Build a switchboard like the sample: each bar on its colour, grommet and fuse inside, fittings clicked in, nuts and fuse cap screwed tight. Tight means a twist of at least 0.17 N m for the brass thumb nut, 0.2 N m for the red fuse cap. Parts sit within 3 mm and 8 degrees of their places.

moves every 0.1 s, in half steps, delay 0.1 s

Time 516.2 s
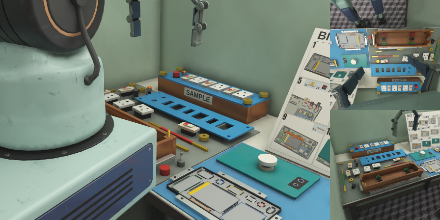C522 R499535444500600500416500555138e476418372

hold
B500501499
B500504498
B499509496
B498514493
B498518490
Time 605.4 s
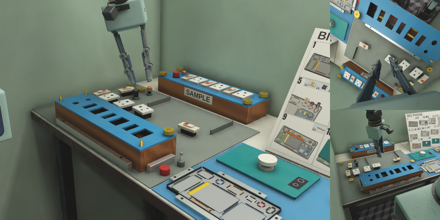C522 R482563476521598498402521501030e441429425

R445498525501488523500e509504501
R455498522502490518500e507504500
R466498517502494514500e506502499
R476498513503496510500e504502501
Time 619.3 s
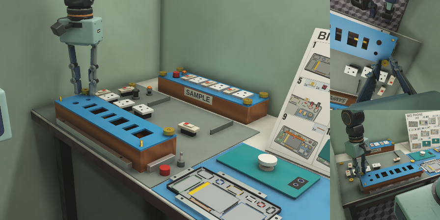C522 R446576487500600501401500512030e433434438

R500500500500382500500
R500500500501384498500
R500500500501382498500
R498500499498382499500
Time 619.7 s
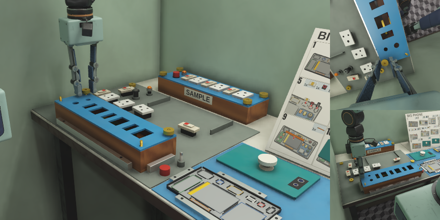C522 R446576488501600501428501431030e442435435

R500500500498382499500
R502500501501384498500
R500500500501382498500e534512487
R500500500498382499500
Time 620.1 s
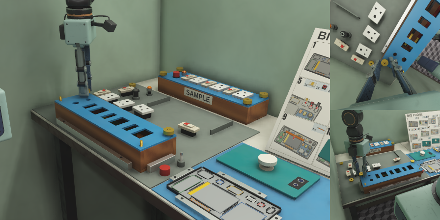C522 R446576488501600501508501400030e450438431

R500500500498382499500
R500502500500382500500
R500500500500382500500
R500500500500410500484
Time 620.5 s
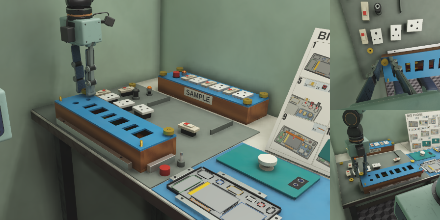C522 R446576487501600501582500443030e459441428

R500500500500456500500
R500500500
hold
hold
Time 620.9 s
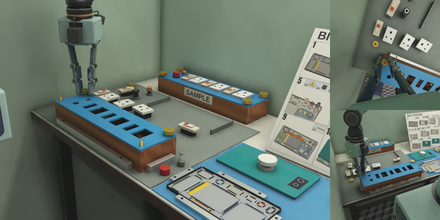C522 R446576487501600501598500482022e463444427

hold
hold
hold
R500500500500550500500
R500500500500600500500
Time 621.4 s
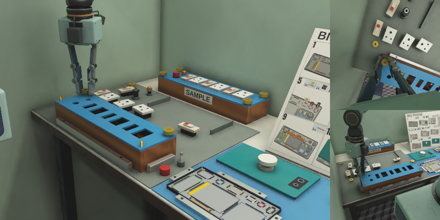C522 R446576487501600501597500478021e463444427

R500500500502618501500
R500500500502616501500
R501500498500618500500
R501500498500618500500
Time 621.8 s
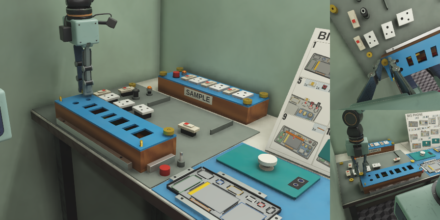C522 R446576488501600501546501411021e455439430

R501500498500618503500
R501500498500616503500
R500500497500618500500
R500500497500618500500
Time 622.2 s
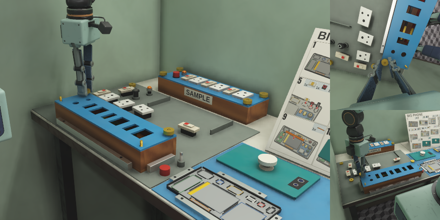C522 R446576488500600501460501409021e446437433

R501500496499616502500
R501500496499618502500
R500500497499618502500
R498500496499618502500
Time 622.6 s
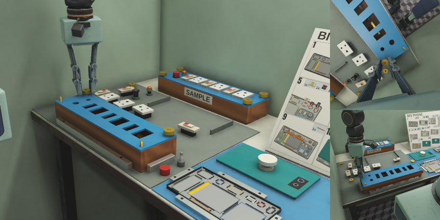C522 R446576488501600501404501473021e438435436

R498500496499618502500
R498500496500618503500
R498500496500618503500
R498500496500618503500
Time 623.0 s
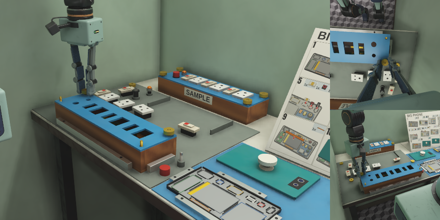C522 R447576488501600502419500558021e430434439

R497500498500616503500
R495500497500618503500
R495500497500618503500
R497500498500616503500
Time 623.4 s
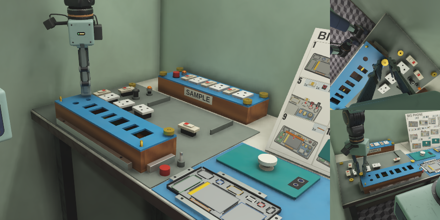C522 R447576488501600502494498600021e422434442

R497500498500616503500
R497500498500618503500
R496500499499618502500
R496500499499618502500
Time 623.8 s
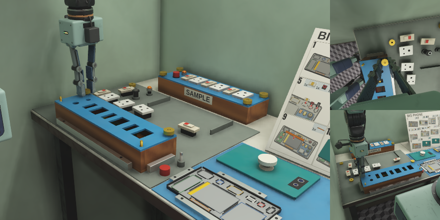C522 R447576487501600502573498569021e414436444

R496500499499620502500
R497500498500618503500e451520517
R498500499500616503500
R498500499499610502500
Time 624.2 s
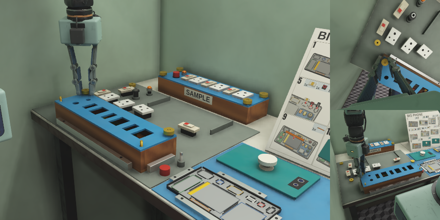C522 R446576487501600502599499487021e404439448

R498500499499568502500
R498500499499524502500
hold
hold
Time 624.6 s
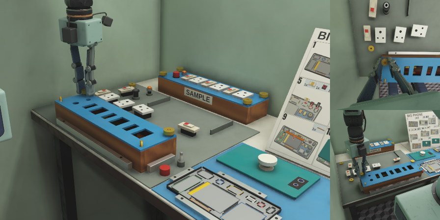C522 R446576488501600502585500448021e398442450

R498500499500500500510
R498500499500500500508
hold
hold
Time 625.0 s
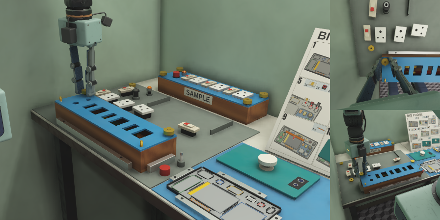C522 R446576487501600502585500447030e398442450

R503500500500492500500
R502500501500450500500
R500500500500406500500
R500500500500386500500
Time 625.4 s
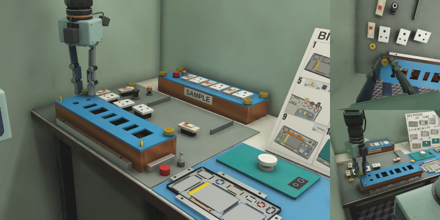C522 R446577487501600502595500470029e400441449

R500500500498382499500
R500498500501384498500
R500498500501384498500
R500500500500384500500
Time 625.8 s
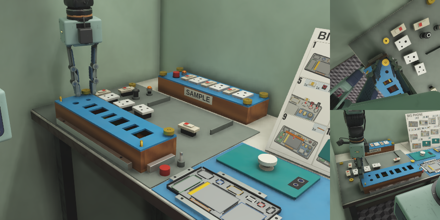C522 R446576487501600502584498555029e409437446

R499500502500384500500
R502500501500382500500
R501500498500382500500
R500500500501384498500
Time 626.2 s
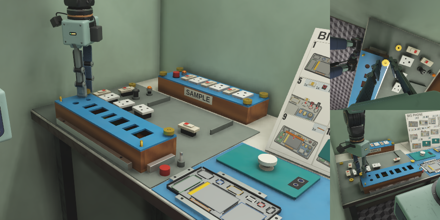C522 R446577487500600501511499599029e418435443

R500498500501384498500
R500498500498384499500
R500500500498384499500
R500502500500384500500
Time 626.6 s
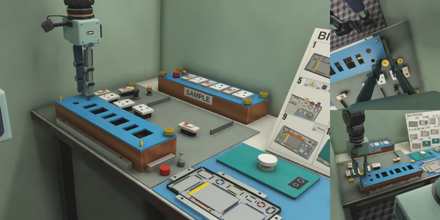C522 R446576487500600501430499572029e426434440

R500500500500384500500
R500500500500382500500
R500500500500384497500
R500500500500382497500
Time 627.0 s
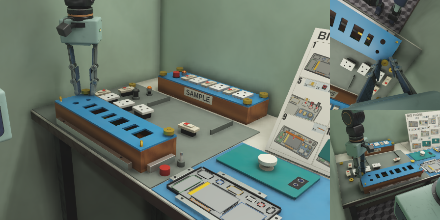C522 R446576487500600501400500493029e434434437

R498500499500382500500
R500500500500384500500
R501500498498384499500
R500500500498384499500
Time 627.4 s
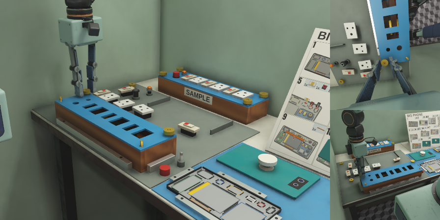C522 R446576487501600501442501418029e442435434

R502500501500384500500
R500500500500384500500
R500500500501382498500
R500500500501384498500
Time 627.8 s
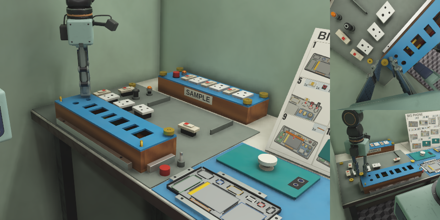C522 R446576487501600501527501404029e450438431

R500500500498384499500
R500500500498382499500
R502500501500392500485
R500500500500432500500
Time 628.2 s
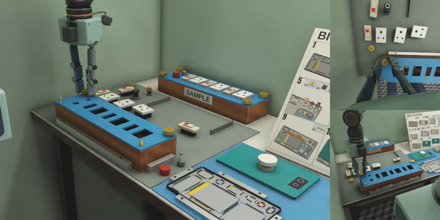C522 R446576487501600501591500458029e459442428

R500502500500474500500
hold
hold
hold
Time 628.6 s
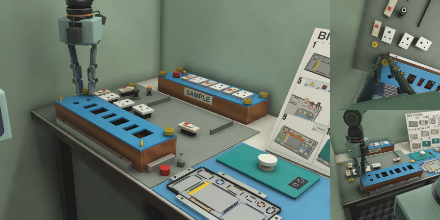C522 R446576487501600501598500478023e463444427

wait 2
R499500502500548500500
R499500502502594501500
R500500500502612501500
R500500500502610501500
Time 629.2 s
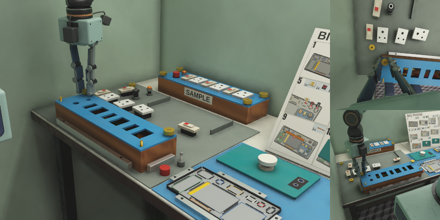C522 R446576487501600501584500446023e459441428

R500500500500612503500
R500500500500612503500
R500500500500614500500
R500500500500610500500
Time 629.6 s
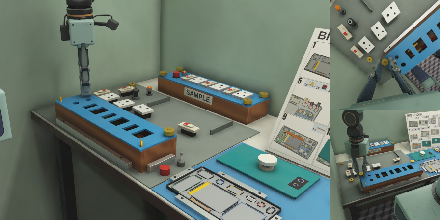C522 R446576488500600501516501401023e451438431

R500500500500610500500
R501500498500612500500
R500500497500610500500
R500500497500612503500
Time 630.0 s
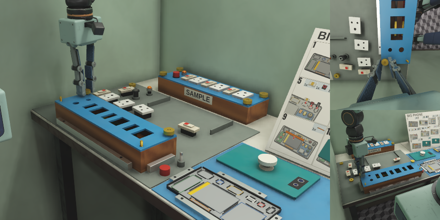C522 R446576488501600501437501422023e443436434

R500500497500612503500
R500500497499610502500
R498500499497610500500
R498500499499614502500
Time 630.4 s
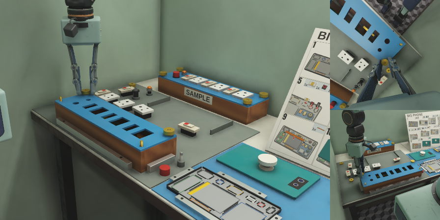C522 R447576488500600502400500494023e435434437

R498500499499612502500
R498500499500610503500
R497500498500610503500
R497500498500612503500
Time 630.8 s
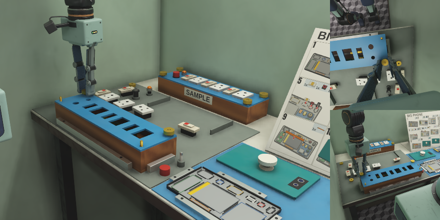C522 R447576488500600501430499571023e428434440

R498500499499610502500
R497500500499612502500
R497500500500612500500
R497500500500612500500
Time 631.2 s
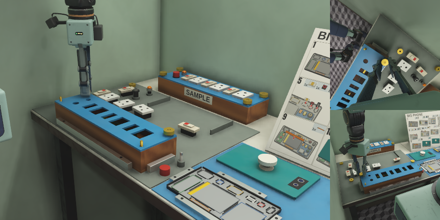C522 R447576488500600501506499600023e420435442

R497500500502612501500e455510515
R497500500502612501500
R497500500499610502500
R499502502499612502500
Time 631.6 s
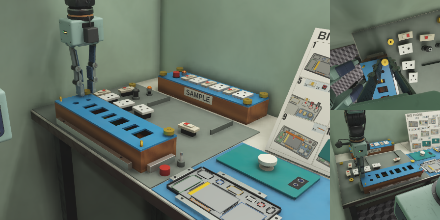C522 R447576488500600502578498562023e411437445

R499502502500610500500
R500502500500604500500
R498500499500566500500
R498500499500524500500
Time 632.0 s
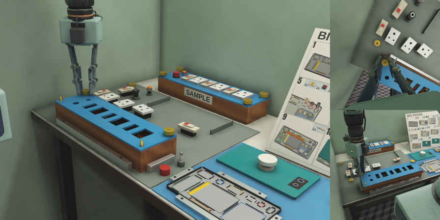C522 R447576488501600502599500486022e403440449

R498500499500506500500
hold
hold
R498502499499532502500
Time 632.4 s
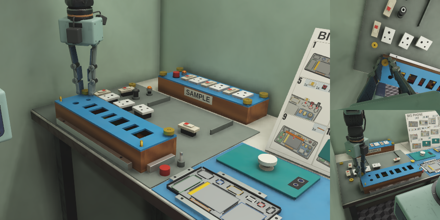C522 R447576488501600502597499476022e402440449

R498502499499556502500
R498502499500544500500
hold
hold
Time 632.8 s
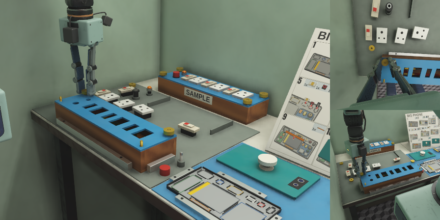C522 R447576488501600502587500451023e399442450

hold
hold
R500500500499502502510
R500500500499502502507
R500500500500500500500
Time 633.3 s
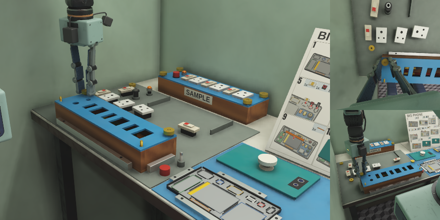C522 R446576488500600501587500450029e399442450

hold
hold
hold
R502486501
R500472503500492500500
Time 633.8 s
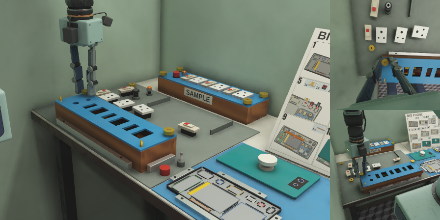C522 R446576488501600501587500450030e399442450

R497468508502460497500
R496474512503428495503
R498484513503406495500
R500492514501396496500
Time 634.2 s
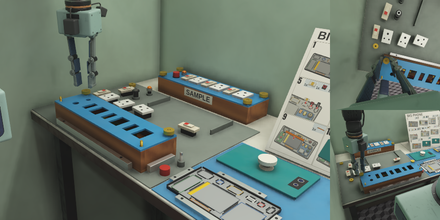C522 R446570489502600503597499477033e400437445

R500498514500394493500
R498498513500394493500
R497500510500394493500
R496500512500394493500
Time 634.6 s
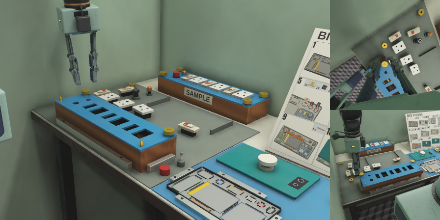C522 R446569492504600505584494553033e407434442

R496500512500394493500
R498500513499394492500
R499500512497394490500
R499500512497392490500
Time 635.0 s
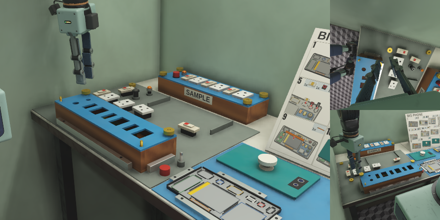C522 R445569495505600508520491598033e414432440

R498500513498392489500
R498500513498394489500
R495500514498404489500
R497500515498420489500
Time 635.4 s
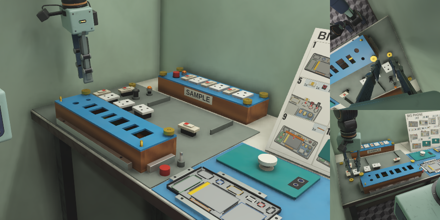C522 R444570497506599510443495582033e420432439

R496506519501452491500
R495520521505480493500
R496544519505496496500
R497564515504500498500
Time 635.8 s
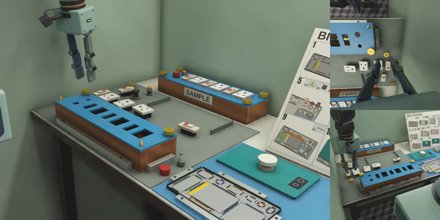C522 R444571502509599513415500553033e421433440

R500554507
R499530502
R498512499
R500506500
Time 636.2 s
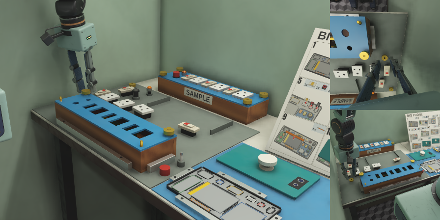C522 R443582503509598515415500553033e422439447

hold
hold
hold
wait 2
R500514500
